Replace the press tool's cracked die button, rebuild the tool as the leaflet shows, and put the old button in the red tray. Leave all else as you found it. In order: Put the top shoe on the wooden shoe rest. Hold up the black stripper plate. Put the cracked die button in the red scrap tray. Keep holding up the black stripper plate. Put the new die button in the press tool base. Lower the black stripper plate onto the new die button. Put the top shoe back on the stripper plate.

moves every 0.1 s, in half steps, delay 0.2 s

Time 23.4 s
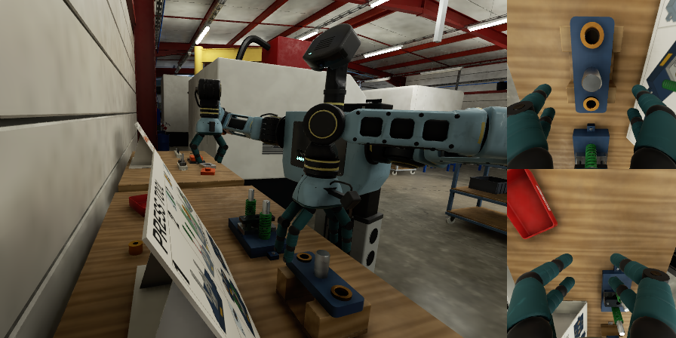C511 R463536466500600500592500538049t519468631i519532631m481532631r481468631e462507538 L529555366500600500407500463107t519562631i519438631m481438631r481561631e601501340

L450496635
L450498635
L450498635
L450500635
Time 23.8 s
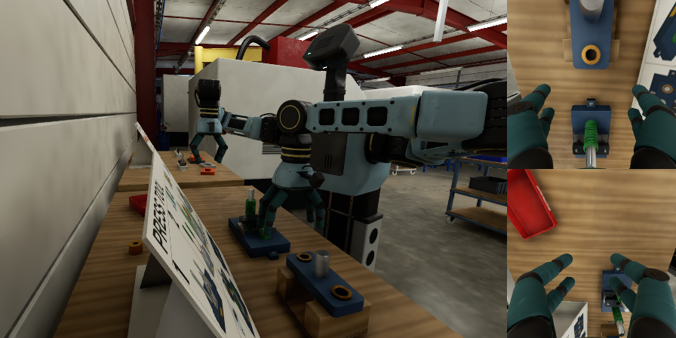C511 R463536466500600500592500538049t519468631i519532631m481532631r481468631e462507538 L521554387500600499407500463107t519562631i519438631m481438631r481562631e582496342

L447500636
L448502634
L449502632e385484579
L453502625
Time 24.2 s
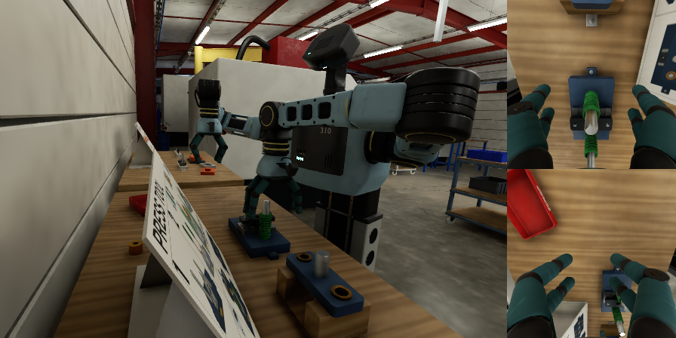C511 R463536466500600500592500538049t519468631i519532631m481532631r481468631e462506538 L511554410501600499407500463107t519562631i519438631m481438631r481562631e562493350

L462502607
L470500584
L484500553
hold
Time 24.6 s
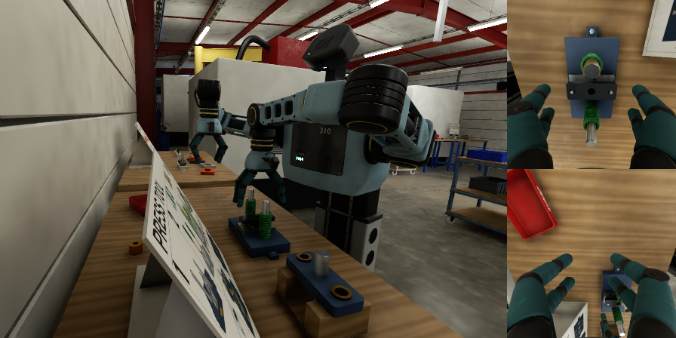C511 R463536466500600500592500538049t519468631i519532631m481532631r481468631e462507537 L506554425501600499407501463107t519562631i519438631m481438631r481562631e547491362

hold
L501500503
hold
hold
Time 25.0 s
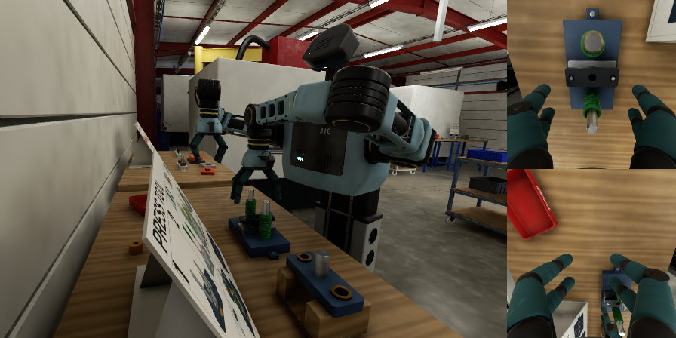C511 R463536466500600500592500538049t519468631i519532631m481532631r481468631e462507537 L504555429500600500407500463107t519562631i519438631m481438631r481562631e545491364

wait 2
L503520499
L503542499
L503560499
L503566499
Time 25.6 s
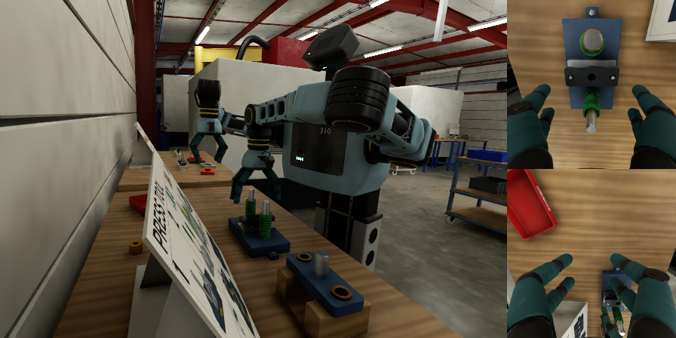C511 R463536466500600500592500538049t519468631i519532631m481532631r481468631e462507537 L504557429500600500407500463107t519562631i519438631m481438631r481562631e544492365

L504558498
L505546499
L504530500
hold
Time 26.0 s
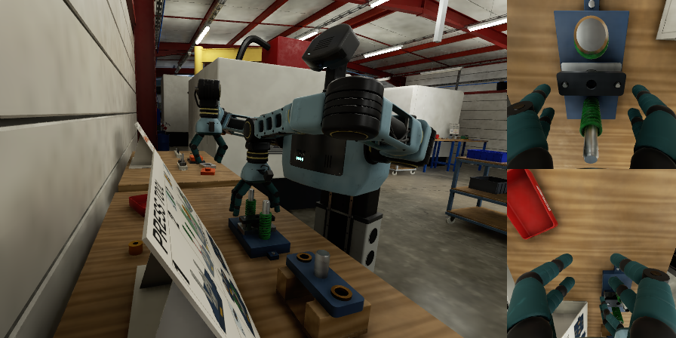C511 R463536466500600500592500538049t519468631i519532631m481532631r481468631e462507537 L504567429500600500407500463107t519562631i519438631m481438631r481562631e543496364

hold
Lt500494500i500506500m500506500r500494500
Lt500488500i500512500m500512500r500488500
Lt500489500i500512500m500512500r500488500
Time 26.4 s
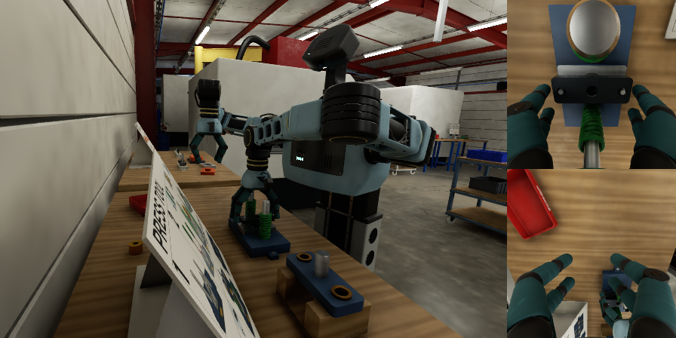C511 R463536466500600500592500538049t519468631i519532631m481532631r481468631e462507537 L504569429500600500407500463107t519562631i519438631m481438631r481562631e543497365

L503498499t500501500i500507500m500511500r500489500
Lt500503500i500499500m500511500r500489500
Lt500494501i500508502m500504501r500496501
Lt500486501i500514502m500508501r500492501
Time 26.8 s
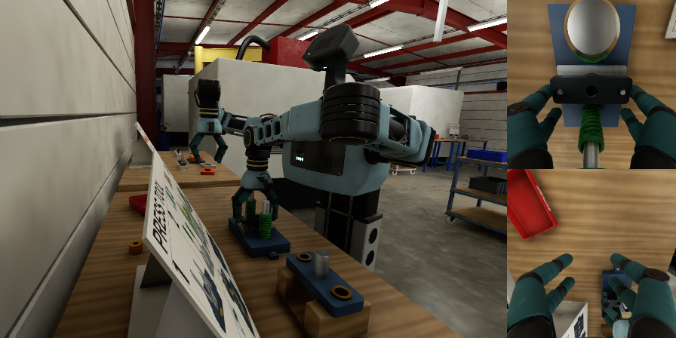C511 R463536466500600500592500538049t519468631i519532631m481532631r481468631e462507537 L504569429500600500407500463096t519557631i519445631m481453631r481547631e543497365

Lt500484501i500521501m500512500r500488500
Rt500506500i500494500m500494500r500506500 L503496499i500521501m500511500r500489500
Rt500502500i500497500m500497500r500503500 L503484499t500488501i500522501
Rt500506499i500492499m500492499r500508499 L503468499i500521501
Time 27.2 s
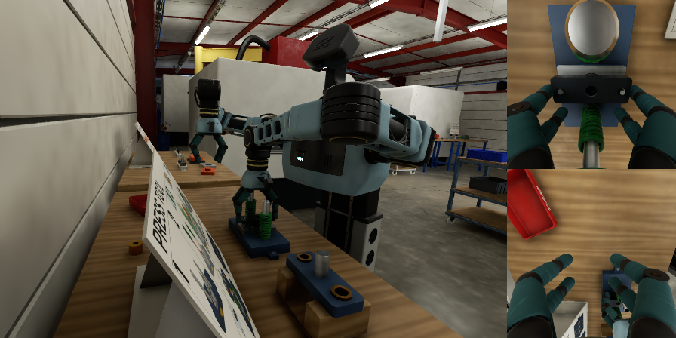C511 R463536466500600500592500538048t519468631i519532631m481532631r481468631e462507537 L504569429500600500407500463092t519554631i519445631m481462632r481538632e543497364

Rt500505500i500495500m500495500r500505500 L504444500
R506500497t500505500i500495500m500495500r500505500 L504422500
R522502482t500504500i500496500m500496500r500504500 L504394498
R543504462t500503499i500495499m500495499r500505499 L507380488
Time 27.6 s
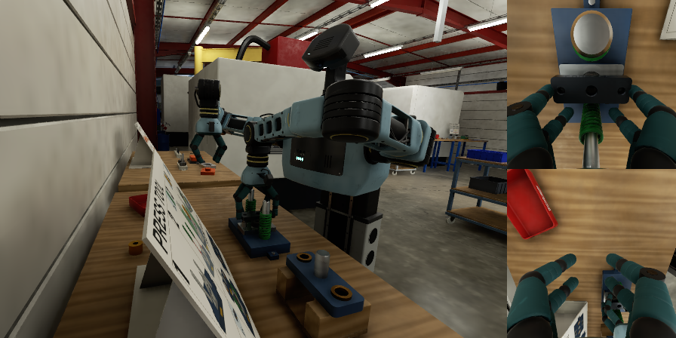C511 R463536466500600500592500538035t519475631i519525631m481525631r481475631e462507537 L504563429500600500407500463092t519554631i519445631m481466632r481533632e544494364

R568508438t500502500i500498500m500498500r500502500 L519396458
R587512416t500504499i500495499m500495499r500505499 L534424425
R601514404t500499501i500501501m500501501r500499501e449478376 L547456393
R610514397t500499501i500501501m500501501r500499501e454476358 L553478376
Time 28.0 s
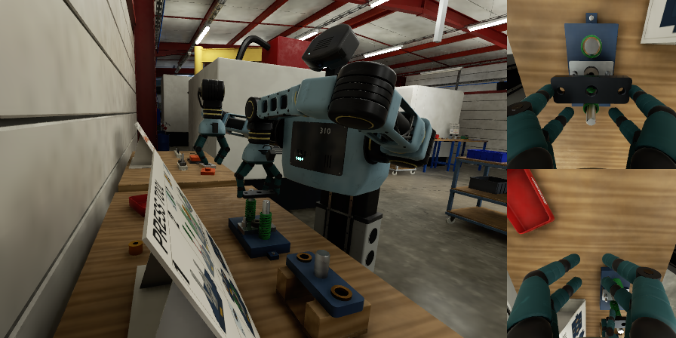C511 R471537458499600500592501538026t519479631i519521630m481521630r481479630e457505528 L506546424500600500407500463092t519554631i519445631m481467632r481533632e550488361

R613514396e465472353 L557494369
R613516399 L559500370
R612516398 L557502373
R610520402 L554502379
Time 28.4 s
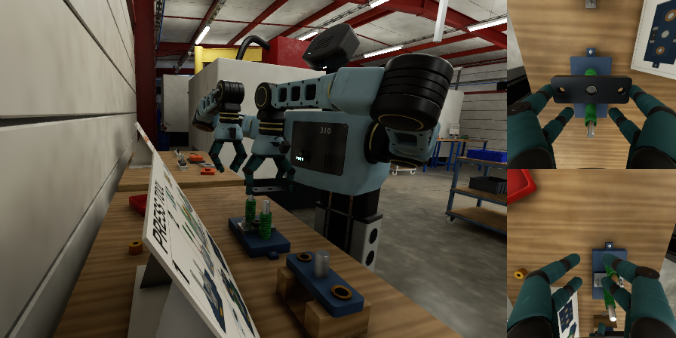C511 R485539444499600501592501538028t519478631i519522631m481522631r481478631e450501505 L513543407499600501407500463092t519554631i519445631m481467632r481533632e567490348

R596540412 L545502397
R578564429 L537502420
R550576457 L524500449
R527574481
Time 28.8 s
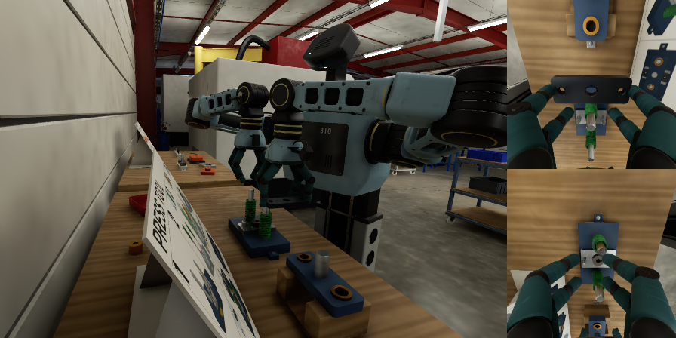C511 R502543428499600501592501538028t519478631i519522631m481522631r481478631e452500482 L521544388499600501407500463092t519554631i519445631m481467632r481533632e583495342

R509550496
R503528502
hold
hold
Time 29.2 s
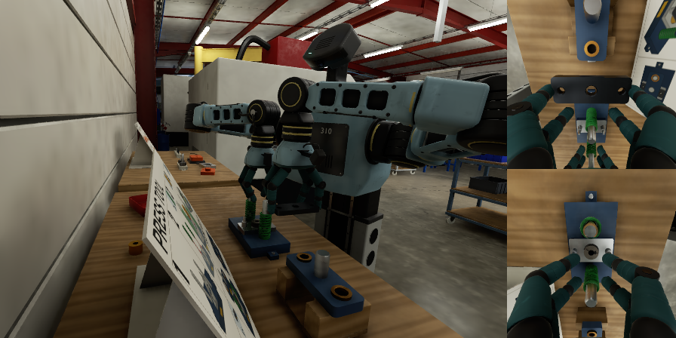C511 R506554424499600500592500538028t519478632i519522631m481522631r481478631e453504478 L523544384500600501407500463092t519554631i519445631m481467632r481533632e586496341

hold
hold
hold
hold
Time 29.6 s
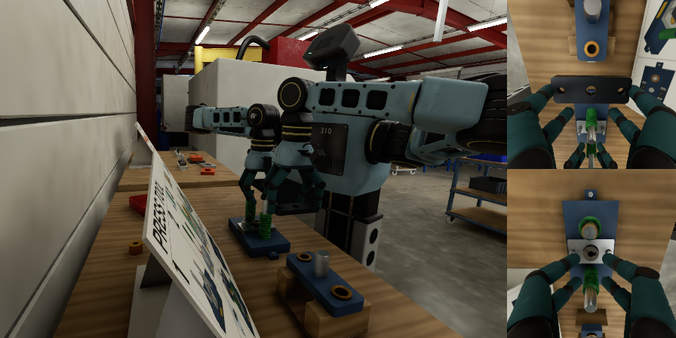C511 R506555424500600500592500538028t519478632i519522631m481522631r481478631e452505478 L523544384500600500407500463092t519554631i519445631m481467632r481533632e586495341

R499500502 L500498504
R498500503
L500498504
hold
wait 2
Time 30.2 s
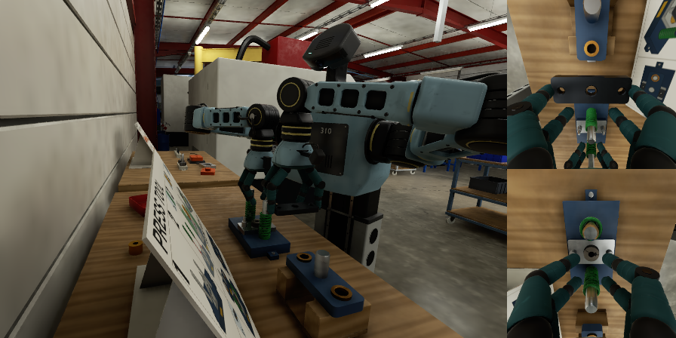C511 R506555424500600500592500538028t519478632i519522631m481522631r481478631e452505478 L522544384500600500407500463092t519554631i519445631m481467632r481533632e586495341

R502524501500502500500e500502500
R502548501e497518501
R502570501e499528497
R503576502
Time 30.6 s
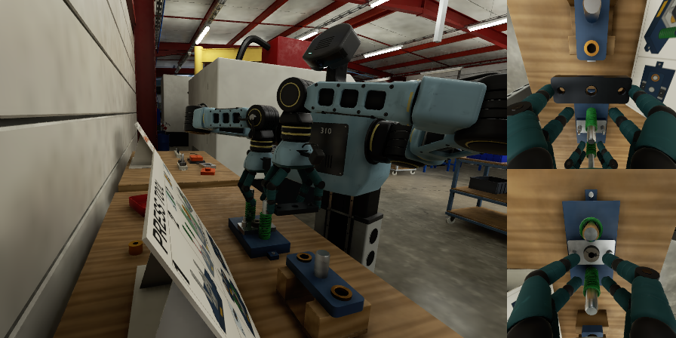C511 R506558424500600500593500538028t519478632i519522631m481522631r481478631e452505478 L522544384500600500407500463092t519554631i519445631m481467632r481533632e586495341

R503568502
R503554502
hold
R501516503
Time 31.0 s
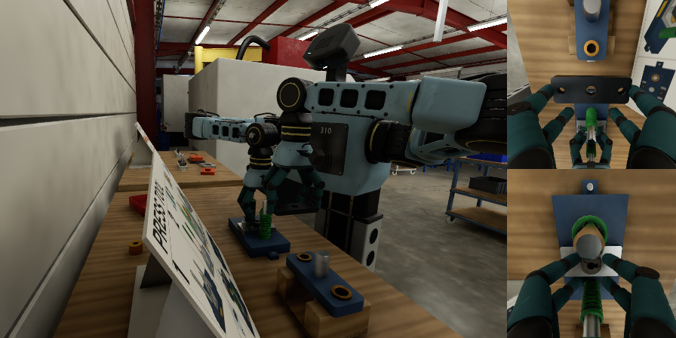C511 R506569424500600500593500537028t519478632i519522631m481522631r481478631e452511478 L522544384500600500407500463092t519554631i519445631m481467632r481533632e586495341

R501506503
Rt500506500i500494500m500494500r500506500
hold
Rt500506500i500494500m500494500r500506500
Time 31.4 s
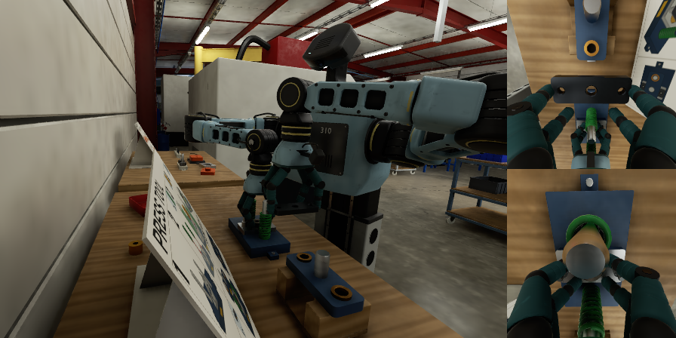C511 R506571424500600500593500537023t519481632i519519631m481519631r481481631e452512478 L522544384500600500407500463092t519554631i519445631m481467632r481533632e586495341

Rt500506500i500494500m500494500r500506500
Rt500502499i500498499m500498499r500502499
Rt500506498i500492497m500492497r500508497
Rt500510496i500486494m500486494r500514494
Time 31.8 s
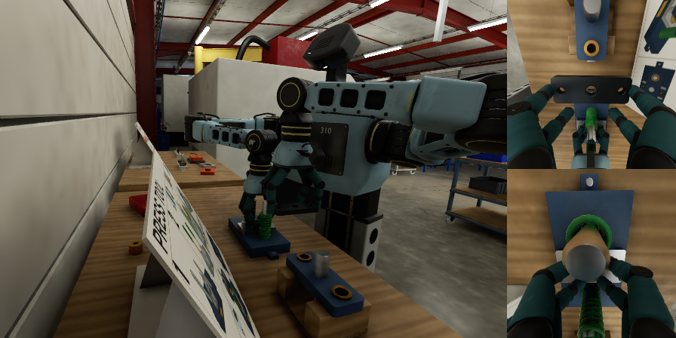C511 R506571424500600500593500537012t519486631i519514631m481514631r481485631e452512478 L522544384500600500407500463092t519554631i519445631m481467632r481533632e586495341

hold
R502496501
R502482501r500511495
R502464501r500512495
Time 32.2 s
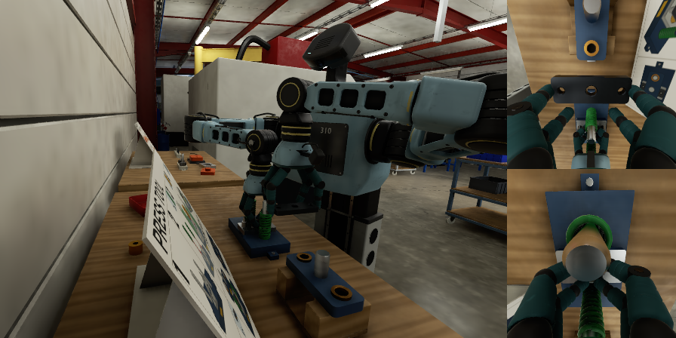C511 R506571424500600500593500537005t519489630i519510630m481510630r481489630e452512478 L522544384500600500407500463092t519554631i519445631m481467632r481533632e586495341

R501436503i500489495m500489495
R501412503i500488495
R501386503t499508496i500486494m500487494r500514494
R497372505t499510496i500485493m500485493r500516493
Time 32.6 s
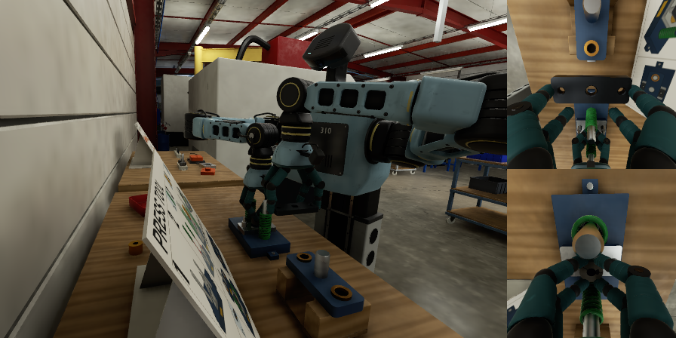C511 R506561424500600500593500537004t519489630i519510630m481510630r481489630e452508478 L522544384500600500407500463092t519554631i519445631m481467632r481533632e586495341

R471380518501502498500i500485493e499446534
R439404534501506498500
R407442550500512500500
R384476562500516500500
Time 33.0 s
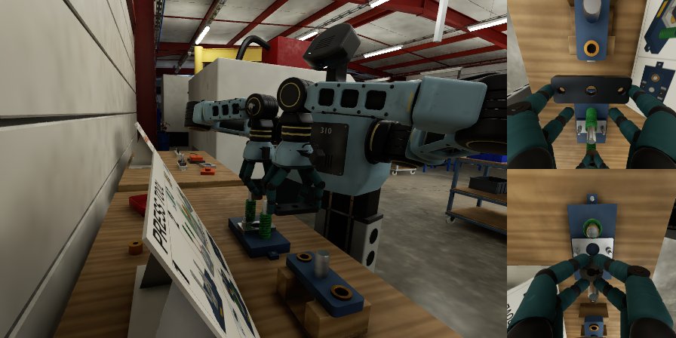C511 R503545426500600500593500536003t519490630i519510630m481510630r481490630e452500482 L523544384500600500407500463092t519554631i519445631m481467632r481533632e586495341

R373502568502518501500
R370518570502518501500t500508496r500514493
R370530570502518501500
R370536570502518501500i500486494m500486494r500514494
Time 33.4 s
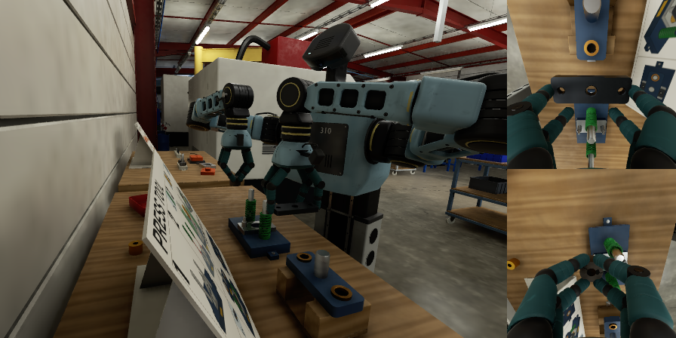C511 R481543437501600499596499527003t519490630i519510630m481510630r481490630e450503502 L522544384500600500407500463092t519554631i519445631m481467632r481533632e586495341

R370538570501518503500i500485493r500515493
R370540570501518503500m500485493
R370540570501520503500e532512581
R370540570502520504500
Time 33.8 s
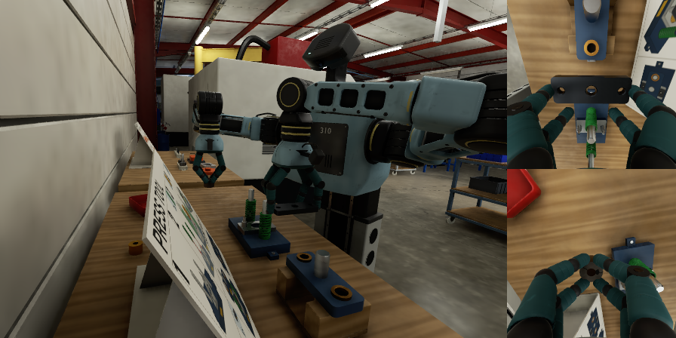C511 R463548446501600499598499519003t520491629i519510630m481510630r481490630e453508520 L522544384500600500407500463092t519554631i519445631m481467632r481533632e586495341

R371538569501520503500
R371538569501518503500 Lt500487501i500519501
R371540569501518503500
R371540569501518503500
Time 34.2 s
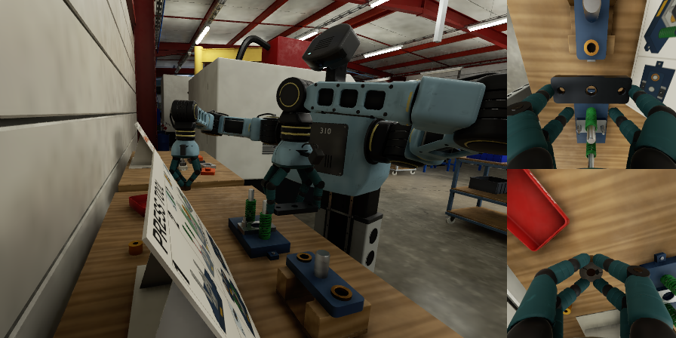C511 R443555456501600499600499508002t520491629i519509629m481510630r481490630e458510530 L522544384500600500407500463092t519554631i519445631m481467632r481533632e586495341

R372540570502518504500
R379538566502518504500
R395532558501514503500
R419524545
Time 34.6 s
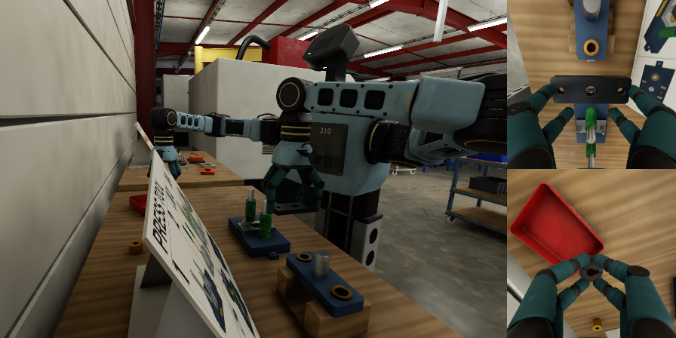C511 R420562467501600500600499498002t520491629i519509629m481510630r481490630e459512533 L522544384500600500407500463092t519553631i519445631m481467632r481533632e586495341

R449514528501504503500
hold
hold
hold
